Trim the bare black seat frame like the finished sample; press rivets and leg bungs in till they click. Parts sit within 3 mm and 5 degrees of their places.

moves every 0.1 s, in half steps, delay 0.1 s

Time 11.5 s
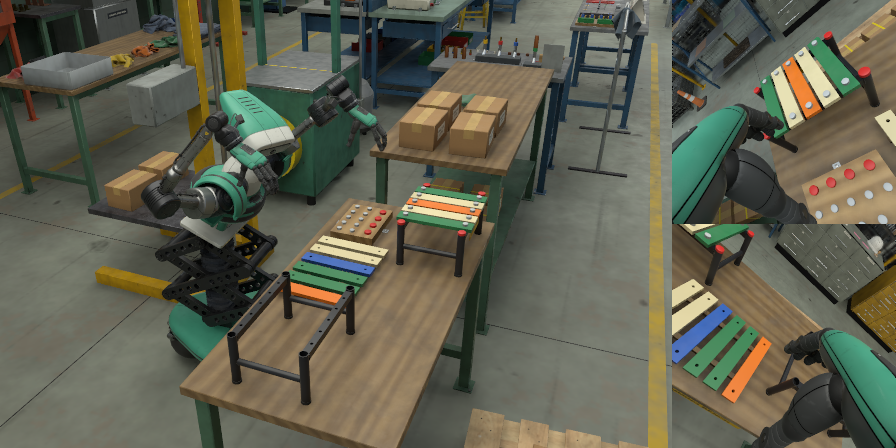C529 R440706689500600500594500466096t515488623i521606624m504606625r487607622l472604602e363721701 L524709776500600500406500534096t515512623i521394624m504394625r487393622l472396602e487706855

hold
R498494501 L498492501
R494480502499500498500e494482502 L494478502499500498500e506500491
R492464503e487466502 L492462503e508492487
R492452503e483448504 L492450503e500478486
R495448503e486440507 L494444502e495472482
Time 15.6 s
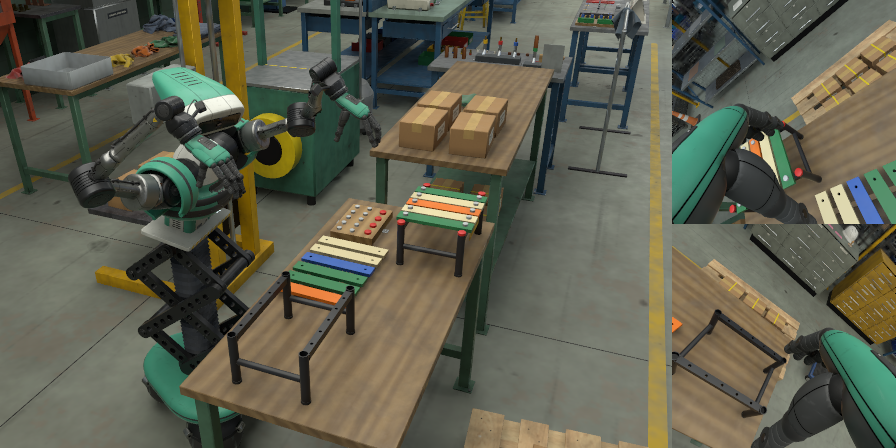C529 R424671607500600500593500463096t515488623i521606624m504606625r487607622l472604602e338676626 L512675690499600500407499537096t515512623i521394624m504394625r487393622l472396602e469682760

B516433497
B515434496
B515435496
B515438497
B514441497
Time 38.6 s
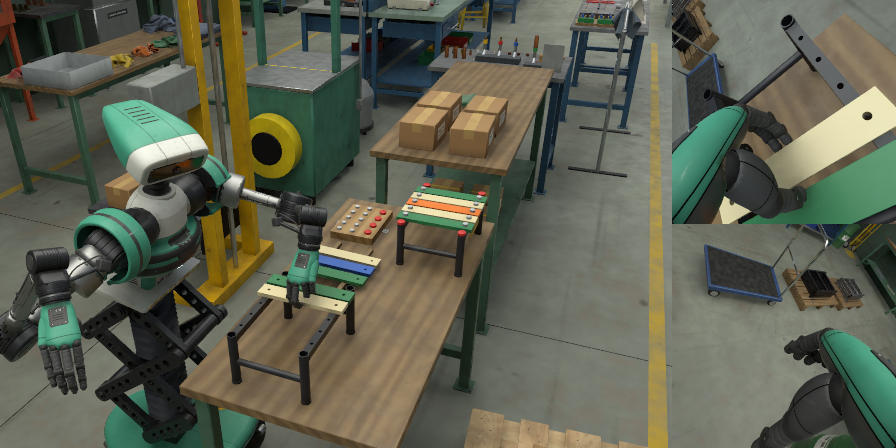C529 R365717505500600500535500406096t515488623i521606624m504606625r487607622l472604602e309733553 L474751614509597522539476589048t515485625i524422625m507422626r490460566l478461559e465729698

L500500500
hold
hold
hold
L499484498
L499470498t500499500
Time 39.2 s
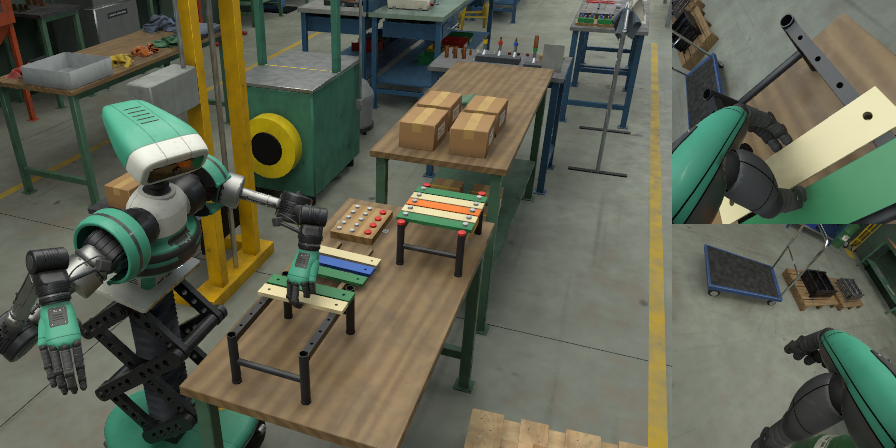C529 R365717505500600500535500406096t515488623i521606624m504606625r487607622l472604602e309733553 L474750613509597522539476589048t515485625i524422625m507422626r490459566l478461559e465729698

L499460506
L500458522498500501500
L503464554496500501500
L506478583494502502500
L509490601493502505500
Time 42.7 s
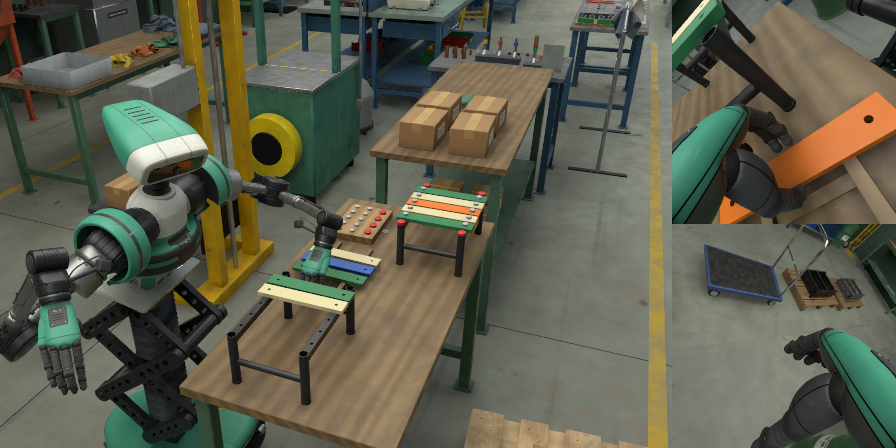C529 R365717505500600500535500406096t515488623i521606624m504606625r487607622l472604602e309733553 L478785668500600501545500589047t515484625i524422625m507422626r490459566l478461559e444742755

hold
hold
Lt500495500i500505500m500506500
L500500500
Lt500495500i500505500m500506500
Lt500495499i499502500m500503499
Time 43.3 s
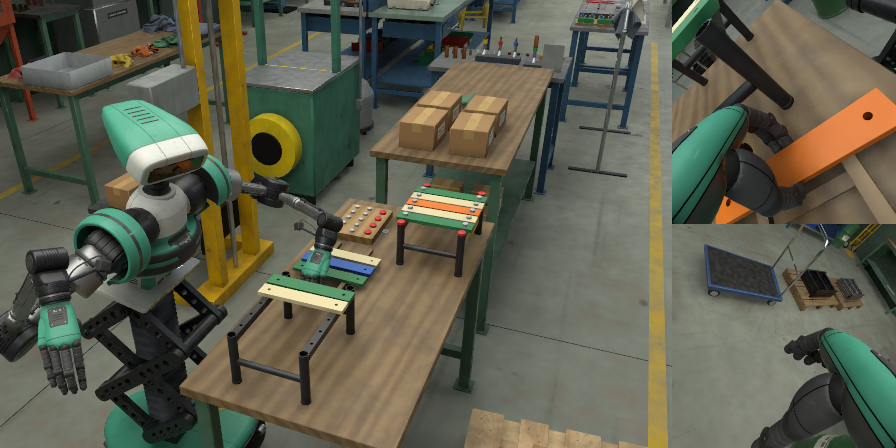C529 R365717505500600500535500406096t515488623i521606624m504606625r487607622l472604602e309733553 L478786668500600500545500589041t515482625i524426626m507426626r490459566l478461559e444742755

Lt501484497i499507499m499507498r500500498l501500499
Lt502473493i498512497m499512495r500500497l501500497
Lt502470492i499514497m499514495
Li499515497m500515495r500500497
Lt502470491r500500497l500500498
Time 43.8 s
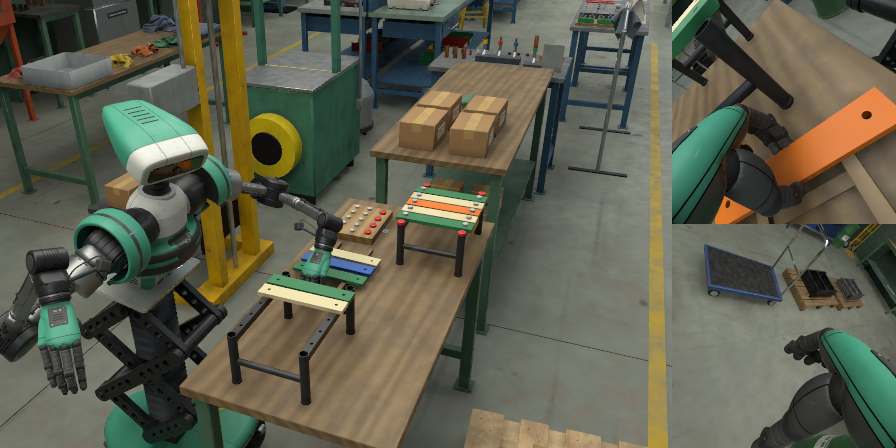C529 R365717505500600500535500406096t515488623i521606624m504606625r487607622l472604602e309733553 L478786668500600501545500589038t515480624i524427625m506427625r490460563l479461556e444742755

Ll500500498
Lr500500497l500499498
L500492500
L500476500r500499497l500499498
L499450498
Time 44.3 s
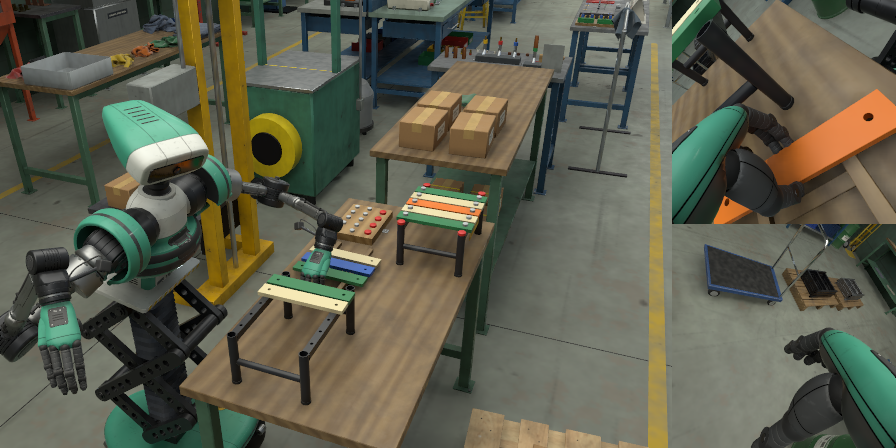C529 R365717505500600500535500406096t515488623i521606624m504606625r487607622l472604602e309733553 L478784668500600501545500589038t515480624i524427626m507426625r490459559l479460554e444742755

L497424492
L497408485i498515496r500499498l500499498
L495400472500498500500
L496398462
L494400460500498500500r499498499
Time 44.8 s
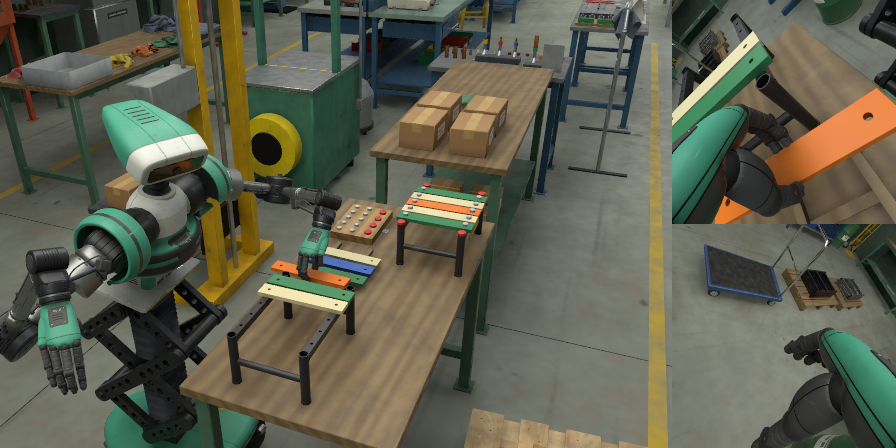C529 R365717505500600500535500406096t515488623i521606624m504606625r487607622l472604602e309733553 L477760662500600500544500590038t515480624i524427625m507427625r490458556l478458551e451738749

L493406451
L491414438500498500500
L487432421500498500500e543480424
L485454408e538482418
L484474399500498500500e530488414
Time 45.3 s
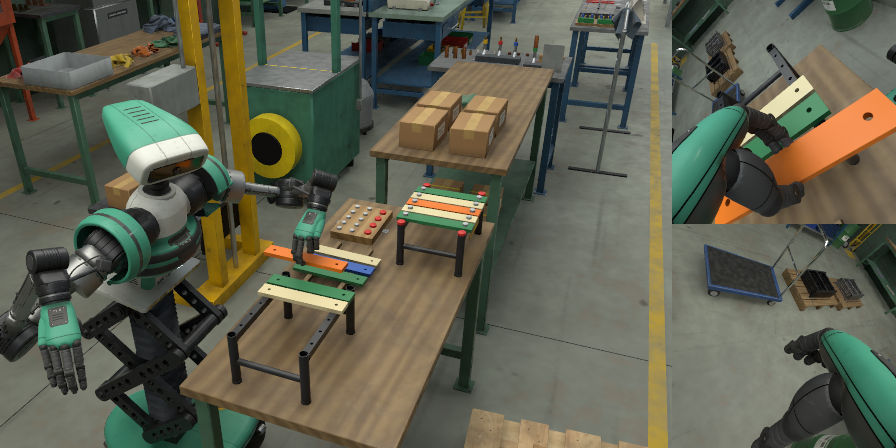C529 R365717505500600500535500406096t515488623i521606624m504606625r487607622l472604602e309733553 L474740643500600501543500590038t515480624i524427625m507427625r489457556l478458551e462734730

L483488395
L482496393497498499500
L482502393497498499500
L485508394
L485516396499498498500
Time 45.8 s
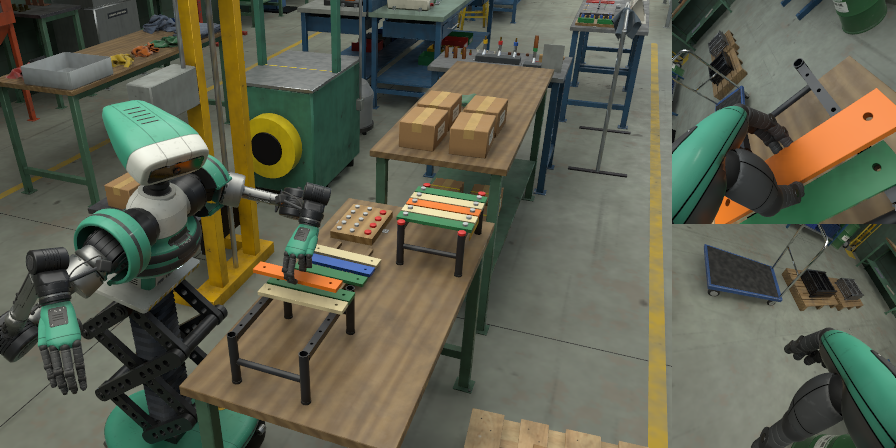C529 R365717505500600500535500406096t515488623i521606624m504606625r487607622l472604602e309733553 L470739614499600501542499591038t515480624i524427625m507427625r489457556l478458551e466731705

L486524410497496499500
L491528434
L496524462
L498512487
L499502498499500498500
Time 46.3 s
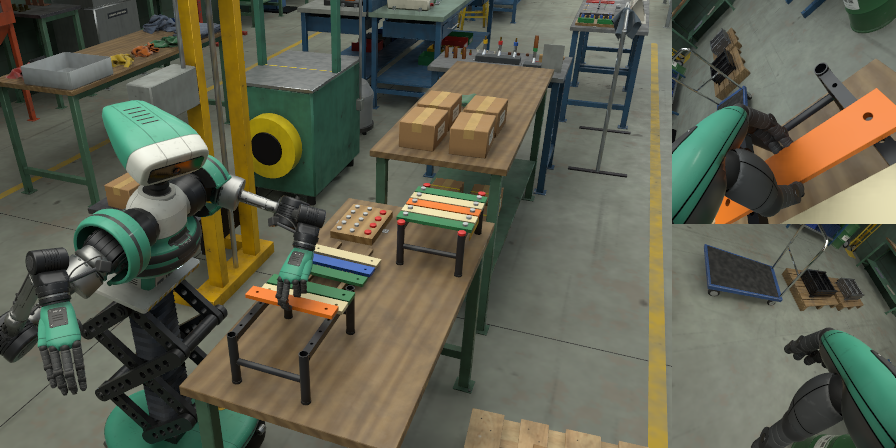C529 R365717505500600500535500406096t515488623i521606624m504606625r487607622l472604602e309733553 L467745599499600500540500592038t515480624i524427625m507427625r489457556l478458551e464731693

hold
hold
L501512502
L501524502498498501500
L499524503
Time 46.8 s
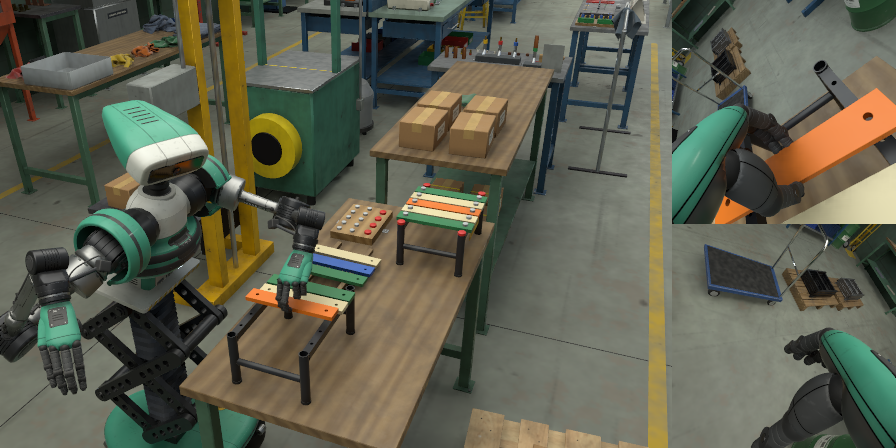C529 R365717505500600500535500406096t515488623i521606624m504606625r487607622l472604602e309733553 L467747599500600500540500592038t515480624i524427625m507427625r489457556l478458551e463733694

L499520503
L501518502
L500516500t502478495i499511498m499511497
L499510498t501492499i500504499m500504499
Lt500501500i500499500m500499500
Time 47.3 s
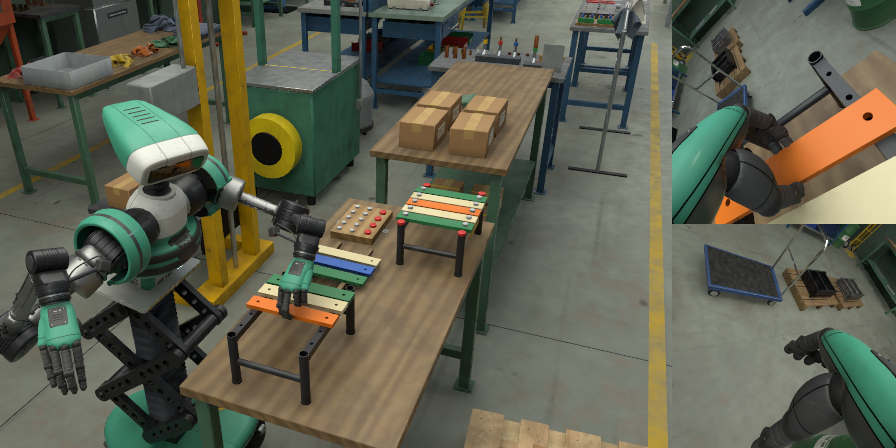C529 R365717505500600500535500406096t515488623i521606624m504606625r487607622l472604602e309733553 L467752599500600500539501592039t515480625i524426625m506426626r489457556l478458551e463735695

Lt500501500i500499500m500499500
Lt500501500i500498500m500498500
Lt500502500i500498500m500498500
L499500498503500501500t500505500i500496500m500496500r500501501l500501501
L498496497514500495500t500503500
L498494494524500489500i500499500m500499500r500502506l501502505
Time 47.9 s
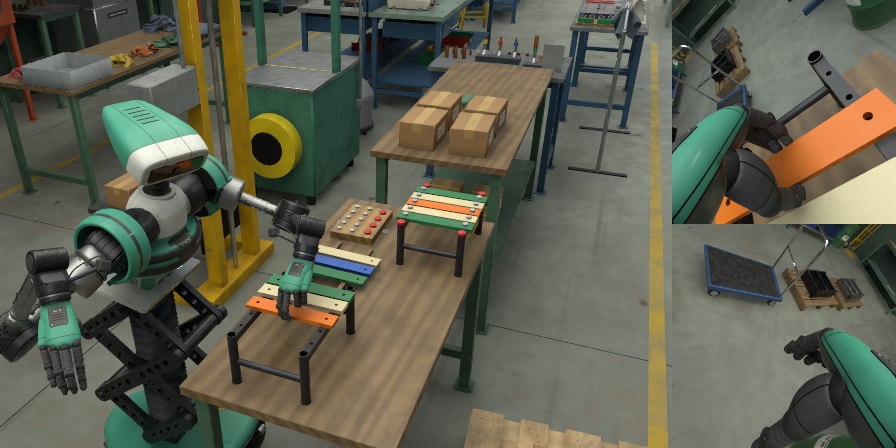C529 R365717505500600500535500406096t515488623i521606624m504606625r487607622l472604602e309733553 L467752599500600502539498592048t515485625i524422625m507422626r490457556l478459551e463734693

L497492492529502485500t500499500r500501504l501501504
L498492494528502488500r500501507l500500504
L502494503517500493500r500501505l501501504
L505498514r500501505l501501504
L508500519r500500502e507496517
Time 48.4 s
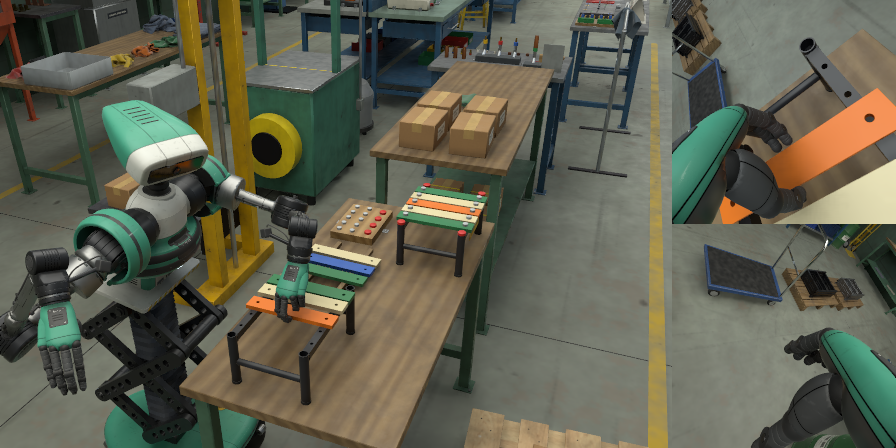C529 R365718505500600500535500406096t515488623i521606624m504606625r487607622l472604602e309733553 L467751599509597522539476589048t515485625i524422625m507422626r490460564l478461558e463726686

L507500517500500500500r500500501
L504498509
hold
hold
hold
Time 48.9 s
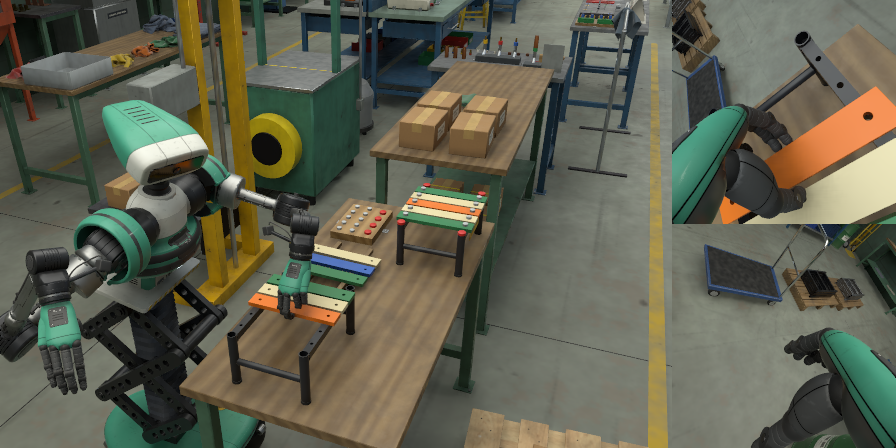C529 R365717505500600500535500406096t515488623i521606624m504606625r487607622l472604602e309733553 L469751602509597522539476589048t515485625i524422625m507422626r490460566l479461559e464726688

L499484498
L497470499t500499500i500501500m500501500
L501462512
L509462530
L519468562497500502500
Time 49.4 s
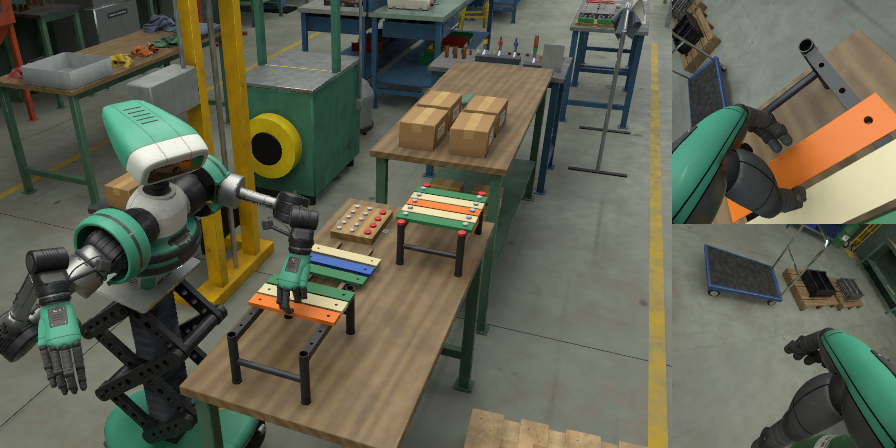C529 R365717505500600500535500406096t515488623i521606624m504606625r487607622l472604602e309733553 L469744603509597522539476589047t515484625i524422625m506422626r490460566l479461559e465723689

L528476590494502502500
L533486604495502503500
L532494607497502502500
L531500605497502502500
L531502605495502503500e493510595
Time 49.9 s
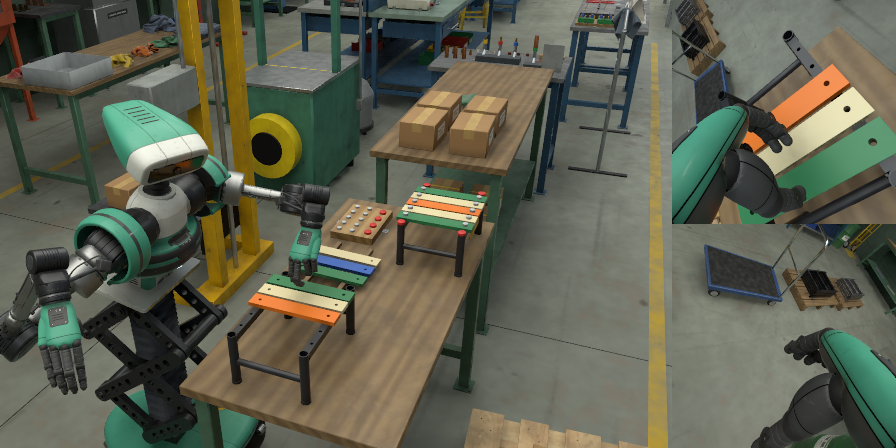C529 R365717505500600500535500406096t515488623i521606624m504606625r487607622l472604602e309733553 L476740628508598517540481590046t515484625i524423625m506422626r490460566l479461559e467728713

L531506605495502503500
L531512605497502502500
L530520603498502504500
L530526601496502505500
L529532599495502503500
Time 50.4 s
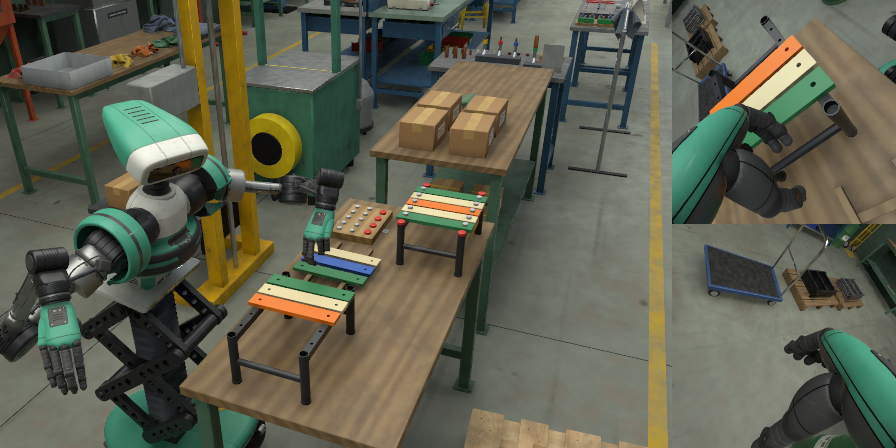C529 R365717505500600500535500406096t515488623i521606624m504606625r487607622l472604602e309733553 L485743656506599512542486590046t515484625i524423625m506422626r490460566l479461559e460730737

L528536597497500502500
L528540597497500502500
L530540596495502503500
L530540596495502503500e460484559
L529540594497502502500e461478553
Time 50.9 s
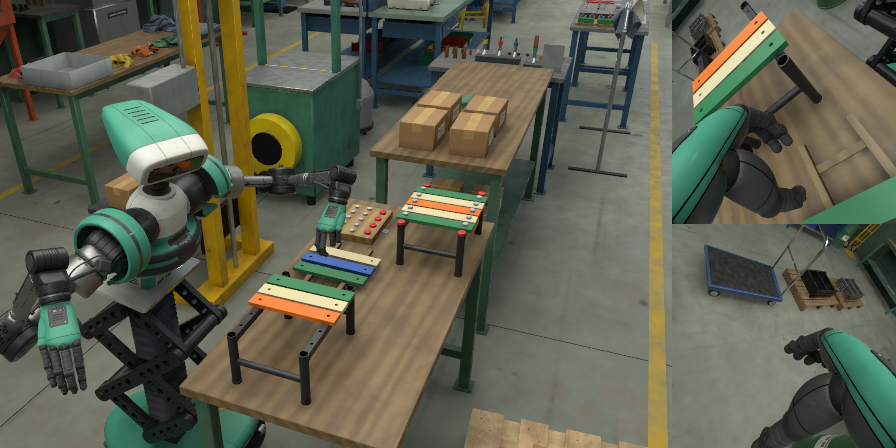C529 R365717505500600500535500406096t515488623i521606624m504606625r487607622l472604602e309733553 L493753682503600507544492590046t515484625i524423625m506422626r490460566l479461559e449729756

L530542596497502502500
L530540596497500502500
L527542596497500502500
L529542594497502502500
L527548588495502503500
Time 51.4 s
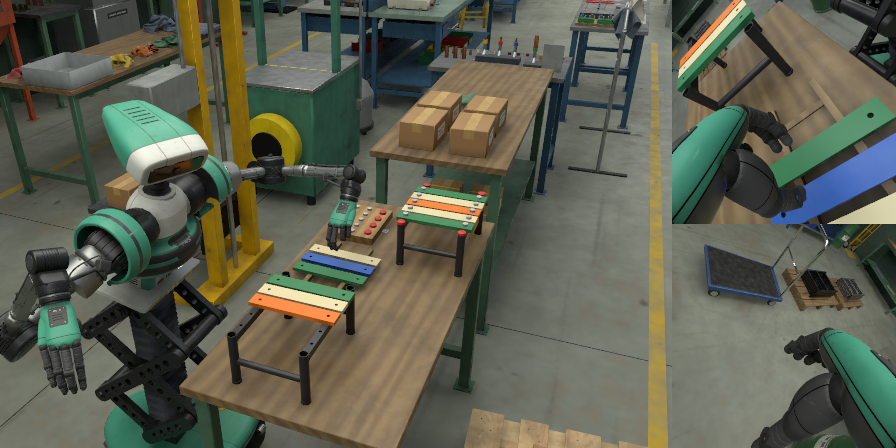C529 R365717505500600500535500406096t515488623i521606624m504606625r487607622l472604602e309733553 L500765708501600503544497590046t515484625i524423625m506422626r490460566l479461559e441725765

L523554576497502502500
L515554553
L507546527500500500500
L503526508
L501508502
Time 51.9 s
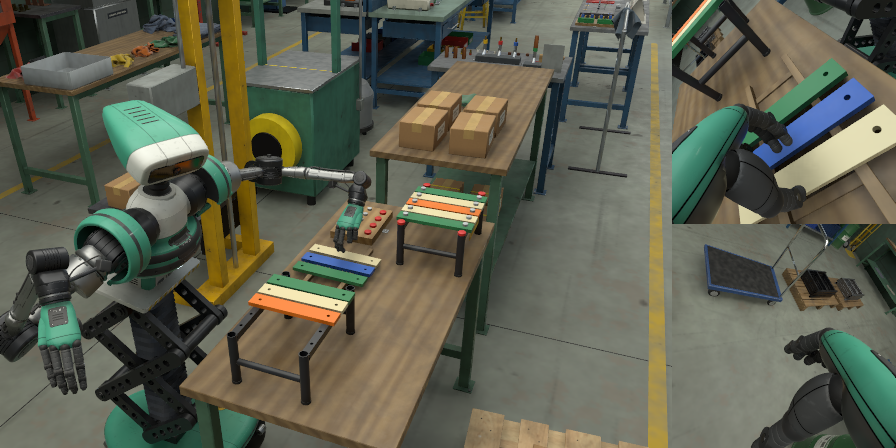C529 R365717505500600500535500406096t515488623i521606624m504606625r487607622l472604602e309733553 L505778723500600500545501589046t515484625i524423625m506423626r490460566l479461559e440727765

L500500500
hold
L500502500
L498516501
L497532502500498500500
L499534503
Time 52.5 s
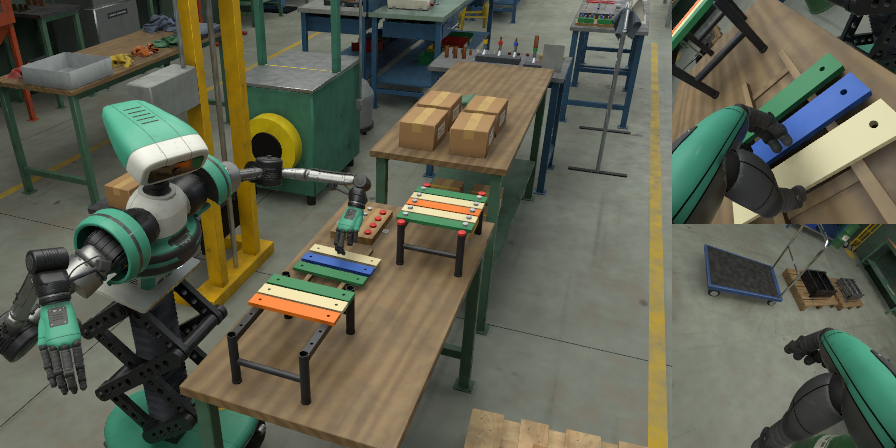C529 R365717505500600500535500406096t515488623i521606624m504606625r487607622l472604602e309733553 L505781723500600500545500589046t515484625i524423625m506423626r490460566l479461559e440728766

L499530503
L500516500
Lm500499500
L500500500
Lt500497500i500503500m500503500
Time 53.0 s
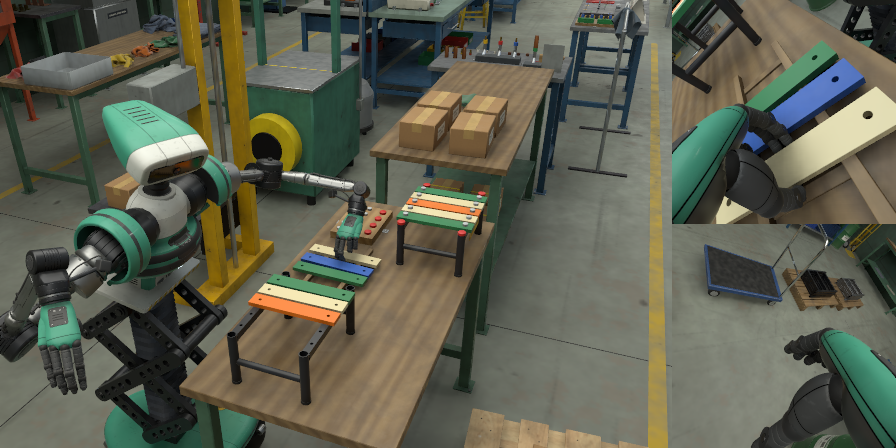C529 R365717505500600500535500406096t515488623i521606624m504606625r487607622l472604602e309733553 L505786724500600500544500590046t515484625i524423625m506423626r490460566l479461559e440730765

Lt500495500i500505500m500505500
Lt500495500i500505500m500505500
L500500500t500499500i500501500m500501500
Lt501488498i499505499m500505498r500500499l500500499
Lt502477495i499510498m499510497r500500497l500500497
Lt502470491i498514497m499514495l501500497
Lr500500497l501499497
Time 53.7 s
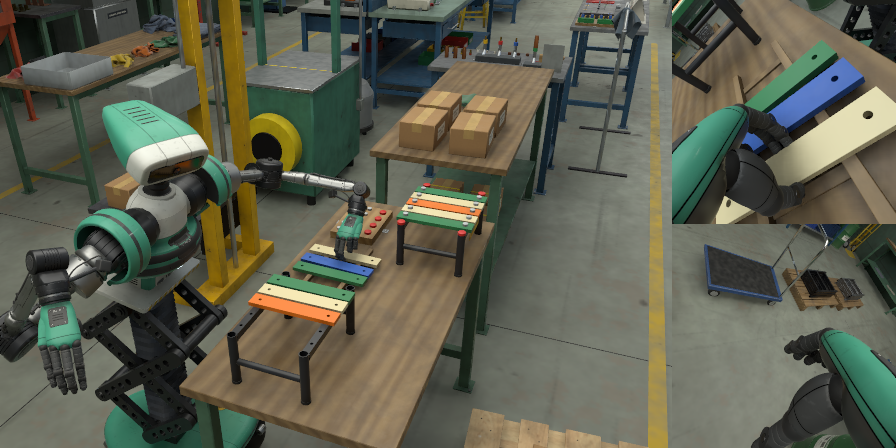C529 R365717505500600500535500406096t515488623i521606624m504606625r487607622l472604602e309733553 L505786724500600500544500590039t515480624i524426625m506426625r490460564l479461557e440730765

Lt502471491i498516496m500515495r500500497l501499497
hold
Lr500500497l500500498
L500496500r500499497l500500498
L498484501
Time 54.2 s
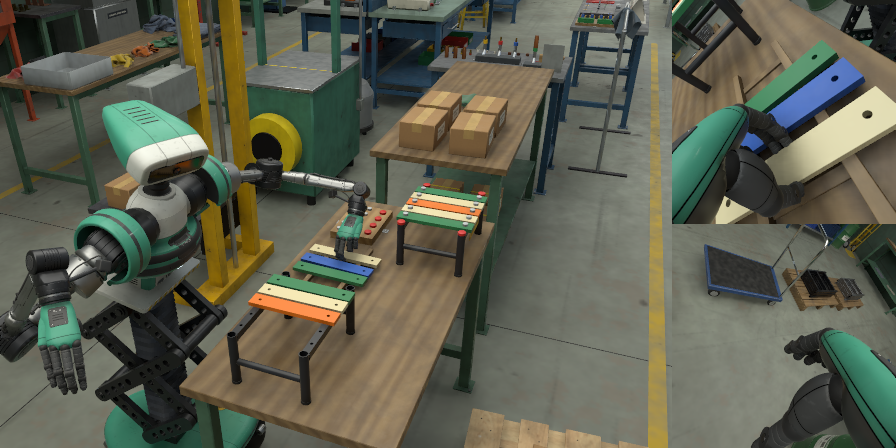C529 R365717505500600500535500406096t515488623i521606624m504606625r487607622l472604602e309733553 L505786724500600500544500590038t515480624i523426625m507426625r490460559l479460553e440730765

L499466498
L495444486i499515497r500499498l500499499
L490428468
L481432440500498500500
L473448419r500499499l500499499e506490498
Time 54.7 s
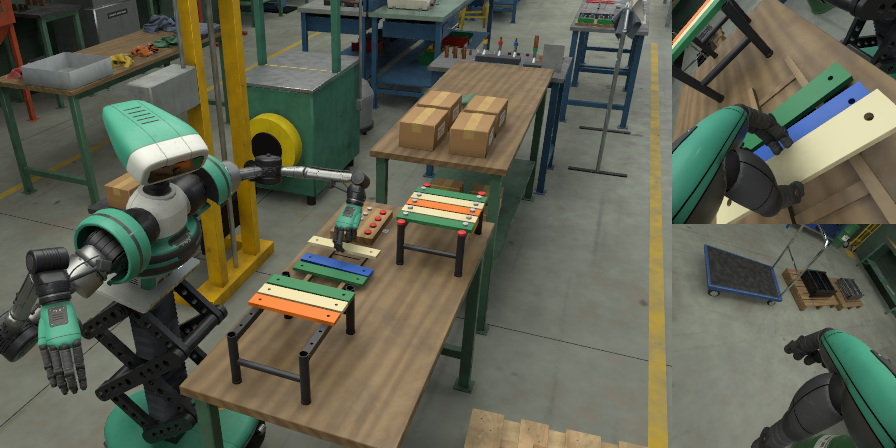C529 R365717505500600500535500406096t515488623i521606624m504606625r487607622l472604602e309733553 L502772716500600500544500590015t516465621i523435624m506435623r490458557l478459552e440726766

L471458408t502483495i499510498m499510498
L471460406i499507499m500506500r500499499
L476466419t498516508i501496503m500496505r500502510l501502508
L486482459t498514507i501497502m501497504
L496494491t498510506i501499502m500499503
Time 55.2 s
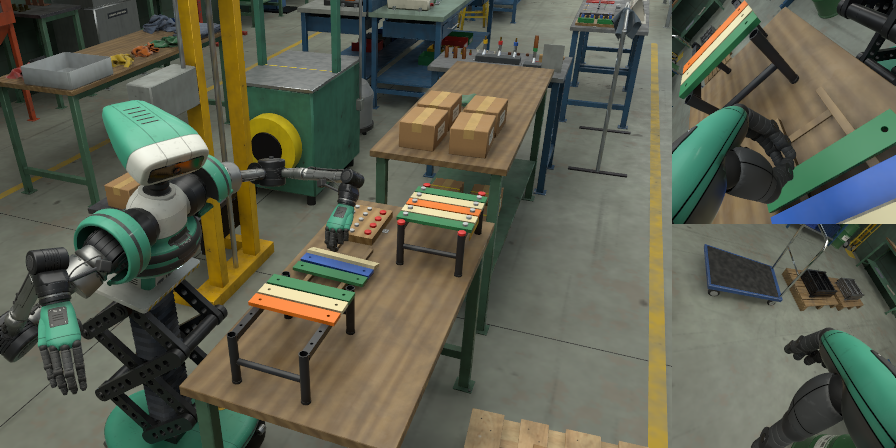C529 R365717505500600500535500406096t515488623i521606624m504606625r487607622l472604602e309733553 L496763696500600501544499590007t516462622i523439625m506440625r490460564l479461557e443728763

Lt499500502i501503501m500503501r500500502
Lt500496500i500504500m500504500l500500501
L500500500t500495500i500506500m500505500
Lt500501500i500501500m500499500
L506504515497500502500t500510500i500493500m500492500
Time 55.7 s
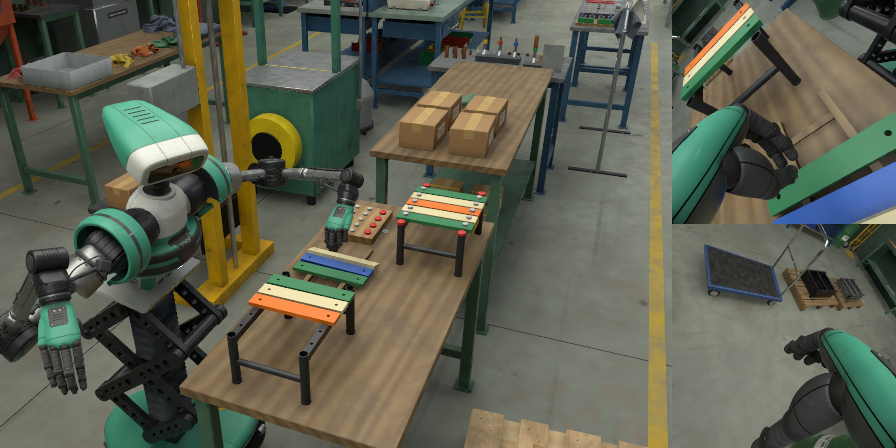C529 R365717505500600500535500406096t515488623i521606624m504606625r487607622l472604602e309733553 L496762696500600500544500590000t515460624i524444626m506445625r490460566l479461560e443728763

L513510537491502504500t500516500i500486500m500485500
L522520560483502507500t500519500i500482500m500483500
L527530578478502510500t500518500i500483500m500483500
L530534586475504513500m500489500
L531534583476504511500t500506500
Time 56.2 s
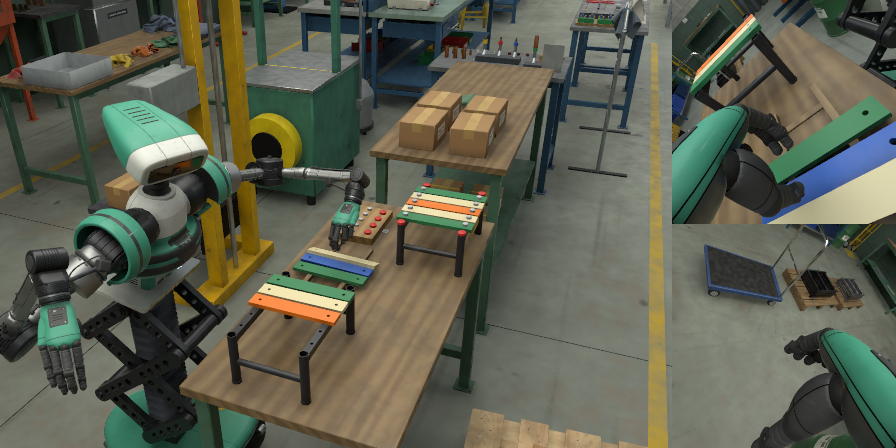C529 R365717505500600500535500406096t515488623i521606624m504606625r487607622l472604602e309733553 L502768712492598483545519587047t515484624i524422626m506422625r490460566l479461560e442729764

L523534562482502510500
L512530535490502507500
L505518514497502502500
hold
L500500500
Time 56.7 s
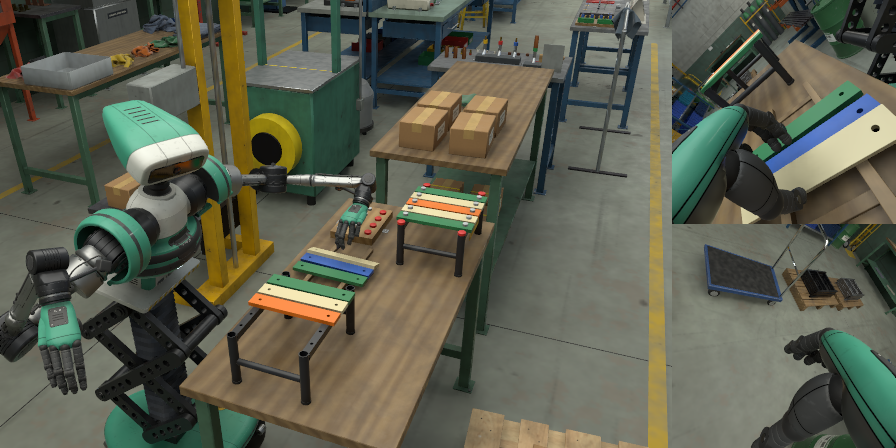C529 R365717505500600500535500406096t515488623i521606624m504606625r487607622l472604602e309733553 L505774721487596474545529585051t515486624i524420626m506420625r490460566l479461560e444733760

L500500500500500500500
hold
hold
L496514498
L493534493500498500500
L492538491
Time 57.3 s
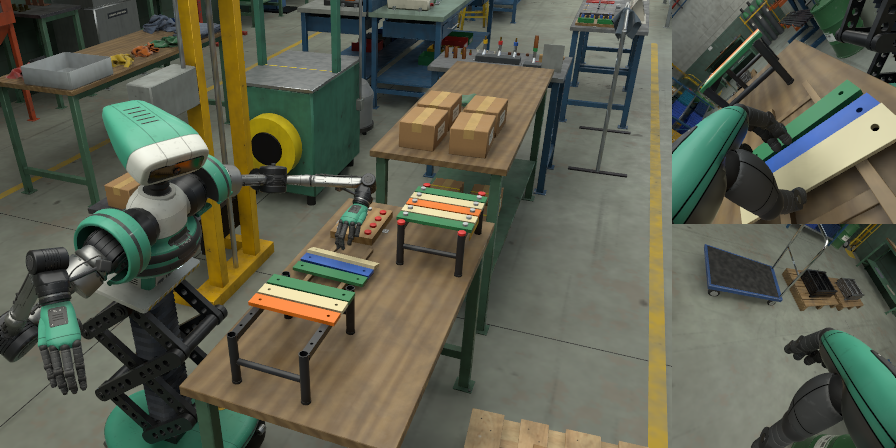C529 R365717505500600500535500406096t515488623i521606624m504606625r487607622l472604602e309733553 L504777721487596474545529585051t515486624i524420626m506420625r490460566l479461560e443734760

L494532492
L495526493
L497522495
L498514497
hold
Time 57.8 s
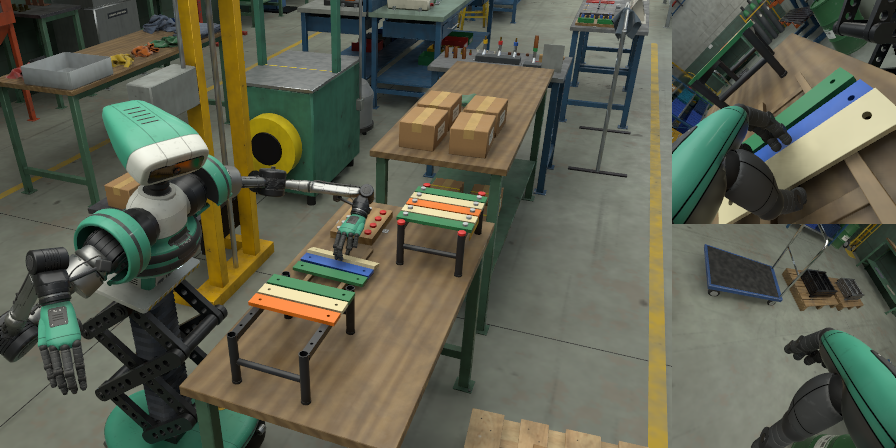C529 R365717505500600500535500406096t515488623i521606624m504606625r487607622l472604602e309733553 L503785719487596474544529585051t515486624i524420626m506420625r490460566l479461560e443736760

L500500500
Lt500496500i500502500m500502500
Lt500493500i500505500m500505500
Li500505500m500505500
Lt500495500i500505500m500505500
Lt500498500i500502500m500502500
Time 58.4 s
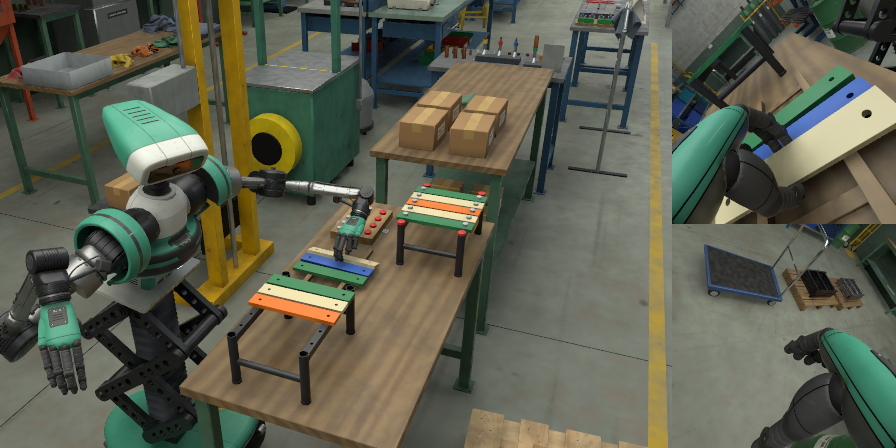C529 R365717505500600500535500406096t515488623i521606624m504606625r487607622l472604602e309733553 L503785719487596474544529585041t515481625i524425626m506425626r490460566l479461560e443736760

Lt501482496i499509498m500508497r500500498l500500498
Lt503468490i498516496m499515495r500500497
Lt504461486i498519495m499518494l501500497
Lm499518494r500500497
Lt504462486i498521495m500519494r500500497l501499498
Ll500500498
Lt504462485r500500497l500500498
hold
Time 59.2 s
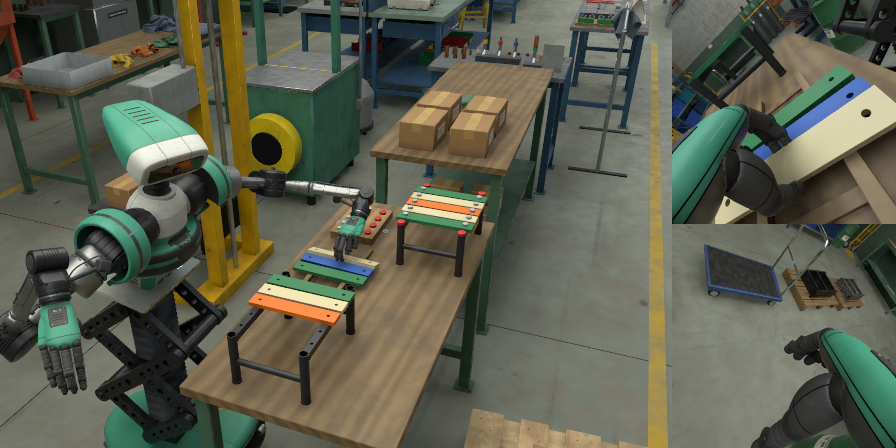C529 R365717505500600500535500406096t515488623i521606624m504606625r487607622l472604602e309733553 L503785719487596474544529585038t515479624i523426625m506426625r490460560l479460555e443736760

L500498500m499519493r500499497l500499498
L500480500
L500458500e501480509
L492450474r499499498l500499498e496478515
L480452439e493484515
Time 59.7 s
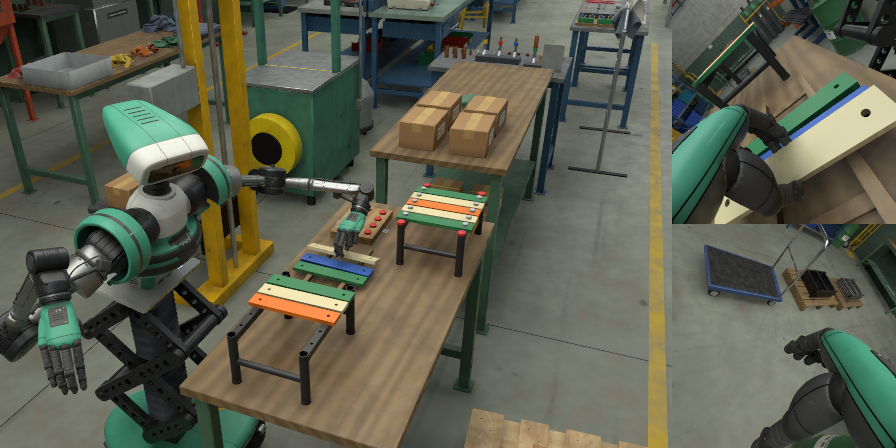C529 R365717505500600500535500406096t515488623i521606624m504606625r487607622l472604602e309733553 L502778716487596474544529585038t515478624i523426626m506426625r490459557l479459552e442733762

L474456416501498502500
L473452407
L470454407i499521494r500498499
L470456407501500497500
L470456404
